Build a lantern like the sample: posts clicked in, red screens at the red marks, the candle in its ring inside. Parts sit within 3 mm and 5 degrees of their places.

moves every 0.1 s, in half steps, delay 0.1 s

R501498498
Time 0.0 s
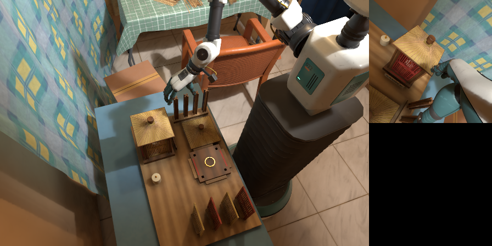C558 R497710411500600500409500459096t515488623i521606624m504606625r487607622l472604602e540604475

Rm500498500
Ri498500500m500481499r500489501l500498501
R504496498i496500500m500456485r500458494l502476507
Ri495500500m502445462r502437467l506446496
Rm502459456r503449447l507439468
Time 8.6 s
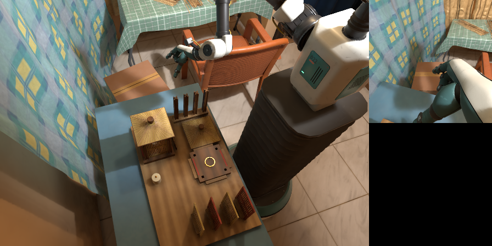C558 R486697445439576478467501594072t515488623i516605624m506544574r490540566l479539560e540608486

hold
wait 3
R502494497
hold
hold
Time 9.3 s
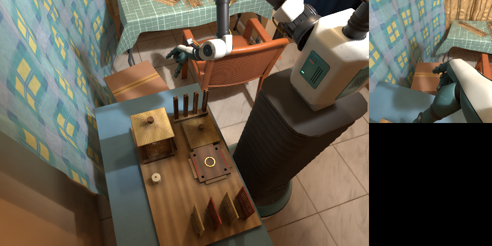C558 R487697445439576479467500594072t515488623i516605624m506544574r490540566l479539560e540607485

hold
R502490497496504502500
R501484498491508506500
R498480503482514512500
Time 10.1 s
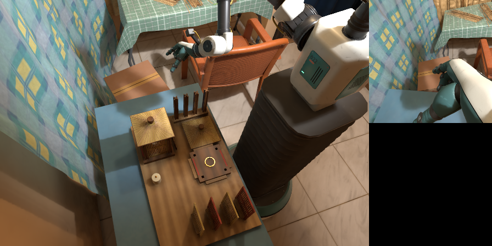C558 R484692447426563476483518597072t515488623i516605624m506544574r490540566l479539560e544609491

R493480514471524519500
R495482516470524516500
R495482516470524516500
R496482517472524517500
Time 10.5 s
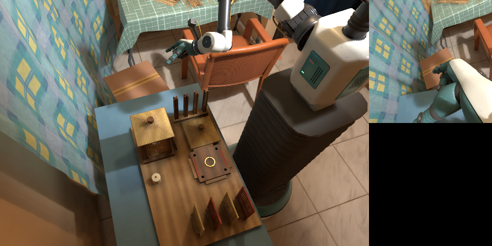C558 R482688451416549478497537593072t515488623i516605624m506544574r490540566l479539560e547613497

R496482517471524519500
R496484517469526518500
R497484515470526516500
R499486516470524516500
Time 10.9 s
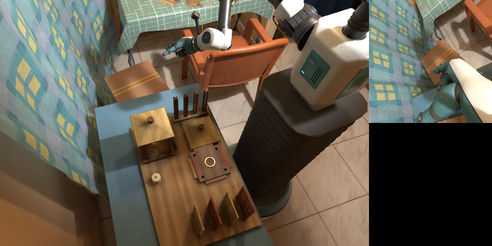C558 R481685455408536484506554584072t515488623i516605624m506544574r490540566l479539560e550617501

R499486516470524516500
R501488517470524516500
R501488517470524516500
R501490517469524518500
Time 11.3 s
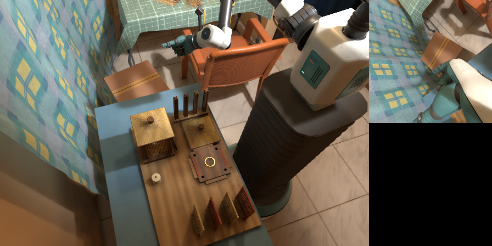C558 R481682460402522495513573567072t515488623i516605624m506544574r490540566l479539560e554624507

R502492516469526518500
R502492516470526516500
R503492514470524516500
R503494514470524516500
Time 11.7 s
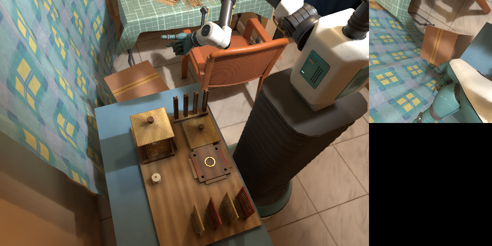C558 R481681464401511509514587548072t515488623i516605624m506544574r490540566l479539560e557630510

R503494514470524516500
R503496514470524516500
R504498512471524515500
R505498510469524515500
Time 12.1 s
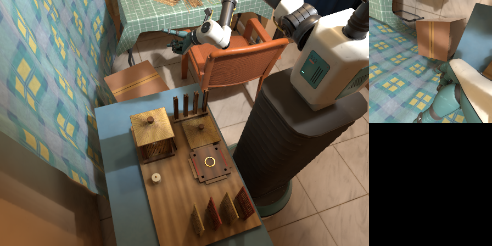C558 R481680468403504522511595529072t515488623i516605624m506544574r490540566l479539560e559635512

R506498509469524515500
R508502510469524515500
R506502509470524516500
R506504509469524515500
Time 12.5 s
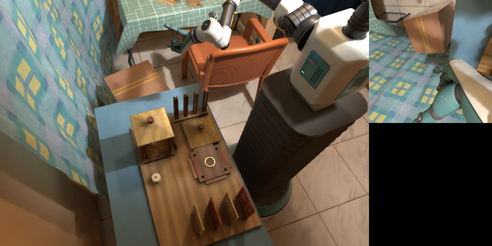C558 R483681471408501540503600503072t515488623i516605624m506544574r490540566l479539560e563644515

R506502506469524515500
R507504504470526514500
R507504504470524514500
R506506502470524514500
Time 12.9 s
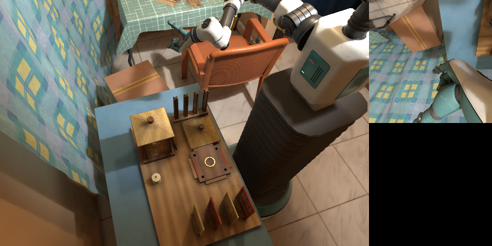C558 R484681474415502553493599485072t515488623i516605624m506544574r490540566l479539560e565648515

R506508502467524514500
R504506501470524514500
R506508499468524512500
R507508497470524514500
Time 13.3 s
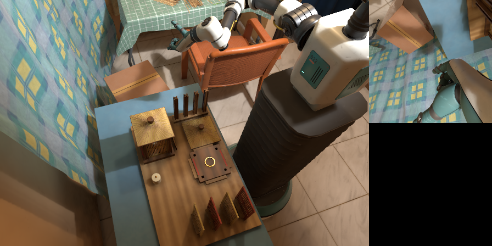C558 R486684476426510566479590463072t515488623i516605624m506544574r490540566l479539560e568659515

R508510495470526514500
R506510494470524514500
R504510493468524512500
R505512492466524511500e511564483
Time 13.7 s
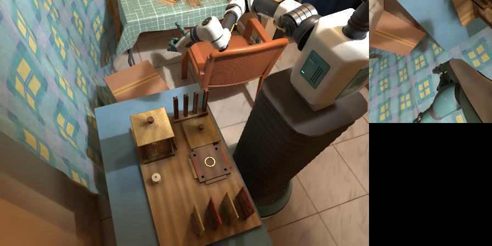C558 R488686476435518574465580450072t515488623i516605624m506544574r490540566l479539560e569662514

R504510491468524512500e505544484
R503510488468524512500e508542484
R504512486468524512500e505528489
R504510486469524511500e503512495
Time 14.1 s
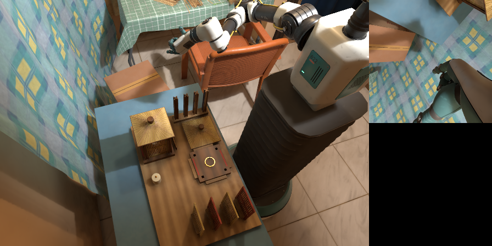C558 R489690475448533579448561440072t515488623i516605624m506544574r490540566l479539560e572675510

R505512484469524511500e502510497
R504510483466524511500e501522491
R503510481466524511500e503532485
R501508479467524510500
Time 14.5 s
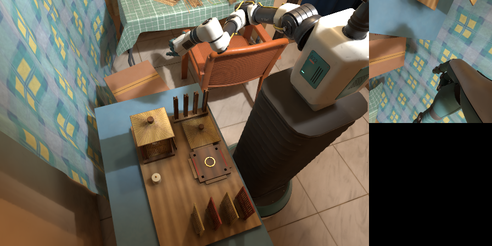C558 R491693473458546578436545438072t515488623i516605624m506544574r490540566l479539560e572677509

R501510479467524510500
R501510477467524510500
R501510477467524510500
R500510474467524510500
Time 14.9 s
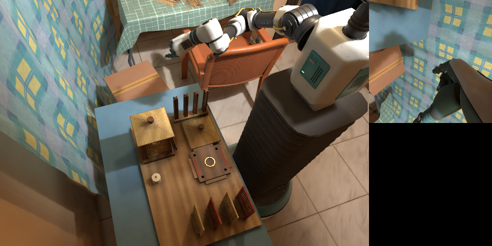C558 R491696469467561572423527442072t515488623i516605624m506544574r490540566l479539560e573684505

R500508474467524510500
R500506471466526509500
R500506474467526507500
R499506473468524508500
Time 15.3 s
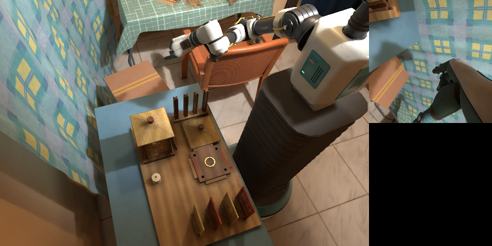C558 R492699464476577559412508454072t515488623i516605624m506544574r490540566l479539560e573694497

R500506471468524508500
R499504468467524507500
R499502468467524507500
R496502469467524507500
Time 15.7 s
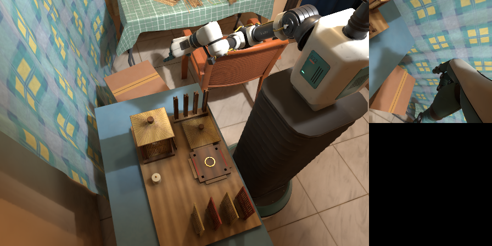C558 R492700459480587546406496467072t515488623i516605624m506544574r490540566l479539560e573699492

R498502467465524506500
R498500467465524506500
R499498466465524506500
R497498465466524504500
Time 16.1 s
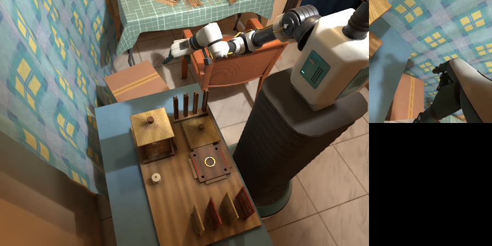C558 R492701451483596524402485488072t515488623i516605624m506544574r490540566l479539560e573704485

R497498465466524504500
R495496463466524504500
R497496465466524504500
R496494466466524504500
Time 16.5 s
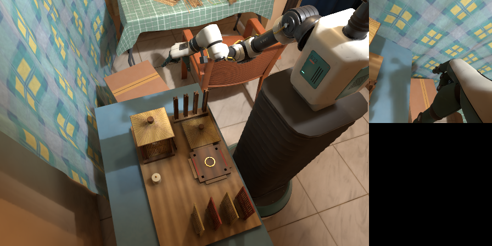C558 R491701445483598506402483506072t515488623i516605624m506544574r490540566l479539560e573708478

R494492465466524504500
R495492463466522501500
R496490462466522501500
R495490463466524501500
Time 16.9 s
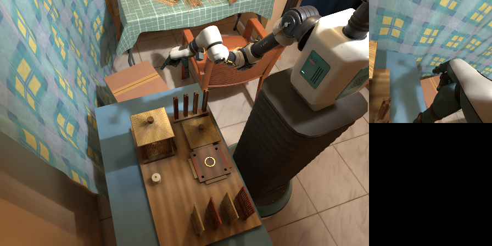C558 R490700437481597483405486528072t515488623i516605624m506544574r490540566l479539560e572712468

R495488463466524501500
R496488462464524500500
R497488465467522500500
R497488472472518499500
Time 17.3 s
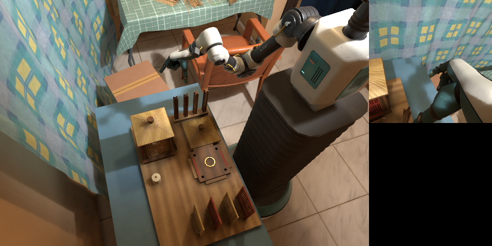C558 R489698430477591466411494544072t515488623i516605624m506544574r490540566l479539560e572714461

R499490480481512500500
R500494488
hold
hold
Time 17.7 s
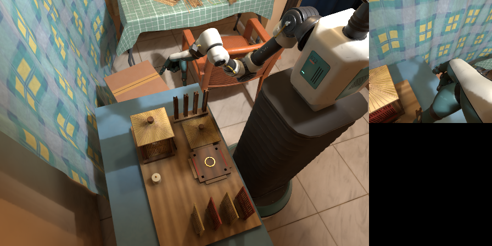C558 R488697426475587457414500551072t515488623i516605624m506544574r490540566l479539560e571715456

B500501501
B501508506
B502521515
B502536526
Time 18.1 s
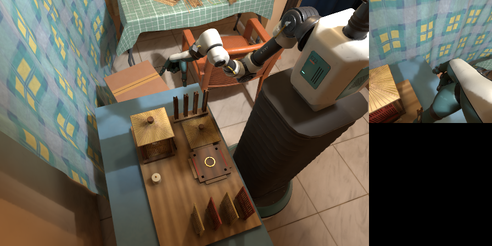C558 R488697424475587457413500550072t515488623i515605624m506544574r490540566l479539560e571715455

B502548536
B503557543
B503562546
B503562546
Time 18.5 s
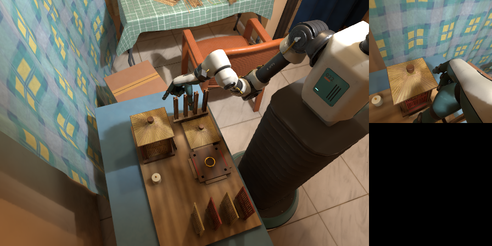C558 R495697388480587455408500540072t515488623i515606624m506544574r490540566l479539560e574716429

B503556542
B503547536
B502535527
B501521517
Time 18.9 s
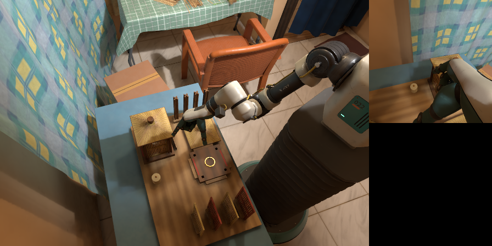C558 R507697350485587453404499529072t515488623i515605624m506544574r490540566l479539560e580715401

hold
hold
hold
hold
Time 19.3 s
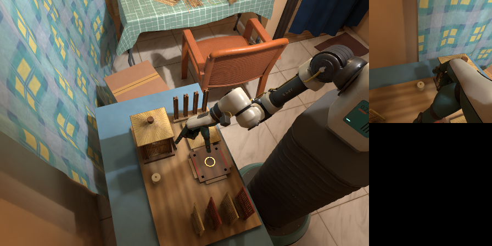C558 R507697349486587452404500528072t515488623i515606624m506544574r490540566l479539560e580715399

hold
hold
hold
hold
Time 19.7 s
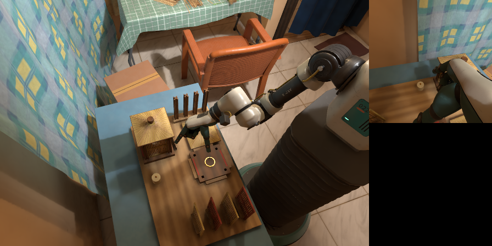C558 R508697347486587453404500527072t515488623i515605624m506544574r490540566l479539560e581715397

hold
hold
hold
R499504497500504500500t500509502i500491502
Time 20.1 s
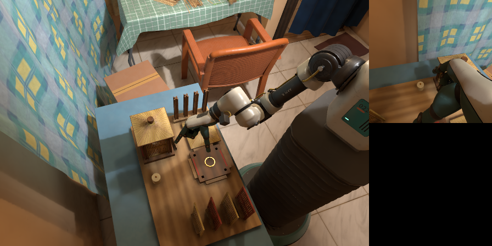C558 R508697348486587452404500528072t515488623i515606624m506544574r490540566l479539560e581715398

R494514494499510502500t500512501i500489501
R484534495498518503500t500512501i500487501
R476552494497526505500t500511500i500490500
R470564495495534504500t500505501r500500499l500500499
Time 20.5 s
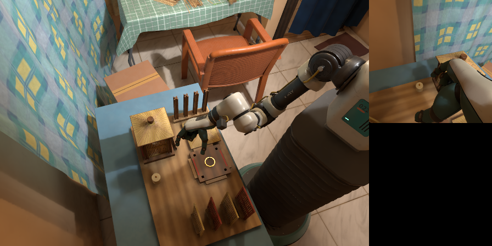C558 R504704347480586453408499538050t515502625i516591625m506544574r490540566l479539560e586718393

R466570494494538506500t501520500i501480500m500500498r500500497l500500498
R464574493496538507500t500505500i500495500m501500500r500500499l500500499
R464576493496538507500t501518498i501483498m500500498r500500498l500500499
R464574493494538506500t499492499i499510499m500500501r500500502l500500501
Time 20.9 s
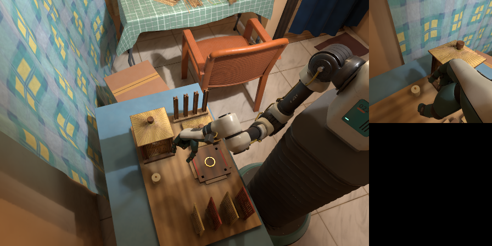C558 R496719346465583457421498561031t516515625i516577625m506544573r490540565l479539558e594720385

R464572493494538506500i499510500
R464574493494540506500
R464574493496540507500
R464574493496538507500
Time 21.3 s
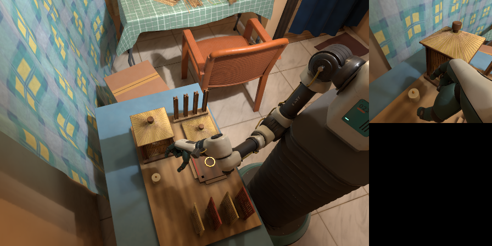C558 R488734345451580465440498580043t515507624i515587626m506544574r490540566l478539559e594719379

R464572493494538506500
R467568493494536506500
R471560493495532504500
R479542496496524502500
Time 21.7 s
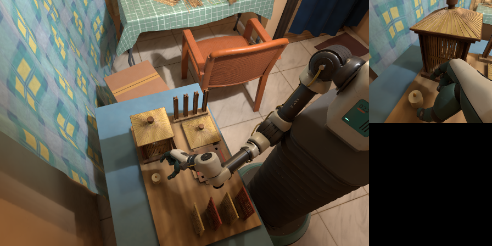C558 R481748344442577476461499592044t515506624i515587626m506544574r490540566l478539559e588716372

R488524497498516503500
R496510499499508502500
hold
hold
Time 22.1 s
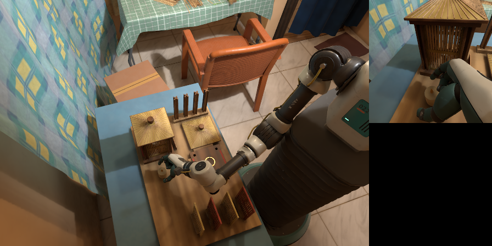C558 R479752344439577479468500595044t515506624i515587626m506544574r490540566l478539559e585714369

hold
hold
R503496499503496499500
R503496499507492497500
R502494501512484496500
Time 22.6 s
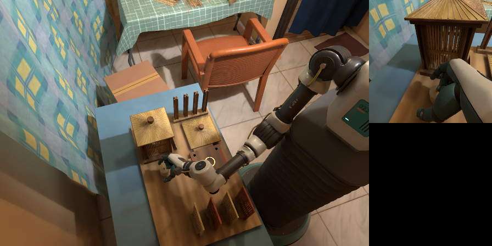C558 R479752344440578479465498594044t515506624i515587626m506544574r490540566l478539559e585714370

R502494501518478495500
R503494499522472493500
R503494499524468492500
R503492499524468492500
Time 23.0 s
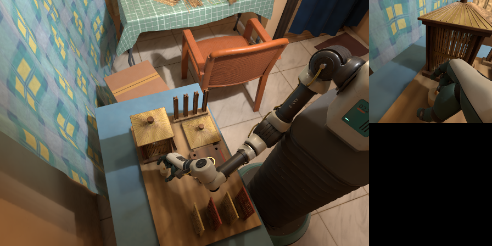C558 R479752344448583480449488585044t515506624i515587626m506544574r490540566l478539559e586715372

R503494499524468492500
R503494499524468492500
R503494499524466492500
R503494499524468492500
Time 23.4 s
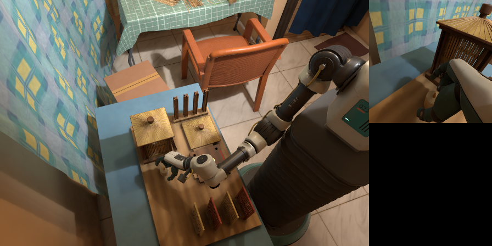C558 R479752344456588484432479571044t515506624i515587626m506544574r490540566l478539559e587716374

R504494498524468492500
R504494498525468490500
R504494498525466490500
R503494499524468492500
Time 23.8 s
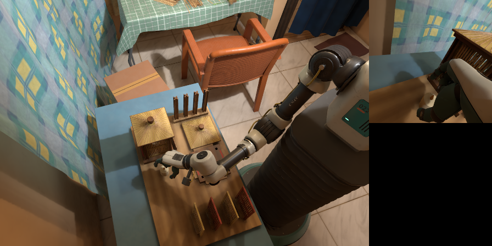C558 R480751344464593490417473549044t515506624i515587626m506544574r490540566l478539559e587717377

R503494499524468492500
R503494499524468492500
R504494498524468492500
R504496498524468492500
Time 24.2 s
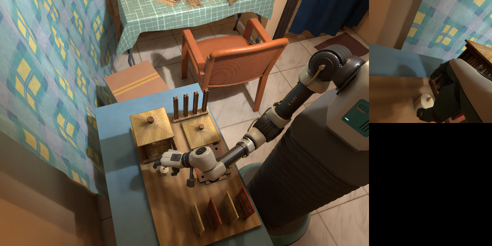C558 R480751344471596500406472521044t515506624i515587626m506544574r490540566l478539559e587717379

R502496497524468492500
R502494497525468490500
R504494498525468490500
R504496498523468491500
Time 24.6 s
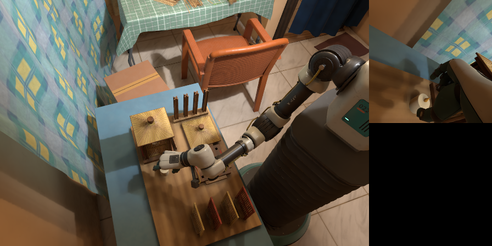C558 R481751344476596511403476495044t515506624i515587626m506544574r490540566l478539559e586716379

R504496498523466491500
R504494498524466492500
R504494498524468492500
R505496496524468492500
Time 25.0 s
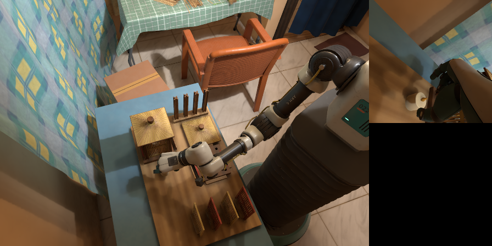C558 R481751344478595522406485470044t515506624i515587626m506544574r490540566l478539559e584716380

R507496497524468492500
R506496499524470492500
R506496499522474493500
R504496498516480494500
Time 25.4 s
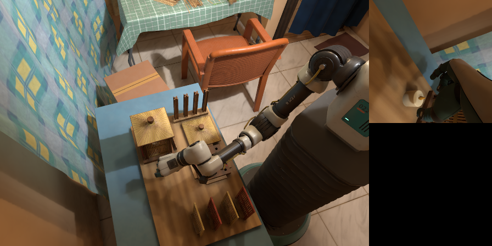C558 R481750345477592531413495451044t515506624i515587626m506544574r490540566l478539559e583715379

R504496498509486497500
hold
hold
hold
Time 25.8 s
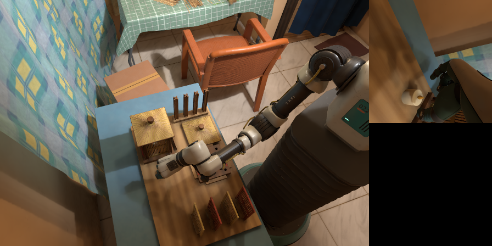C558 R482750344476591535417500444044t515506624i515587626m506544574r490540566l478539559e582715379

hold
R499508504t500506500i500496500
R496524509
R493546517t500506500i500496500
R490560522t500504500i500495500
R491556521t500503500i500495500
